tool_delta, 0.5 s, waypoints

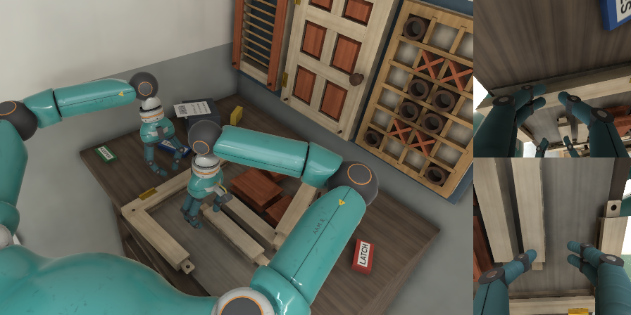R -35 675 577, 1 100 0, -72 1 -70, 47, tips 0 -33 146, 12 31 147, -12 31 146. L -151 678 741, 23 94 -24, 87 -9 49, 18, tips 0 18 145, 12 -17 147, -12 -17 147. Base. Camera 742, 4 65 76, 100 -6 0

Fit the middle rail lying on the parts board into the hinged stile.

R523468500500500500501t500500500i500501500m500500500 L500500500500500500501t500501500i500500500m500500500 B500500500
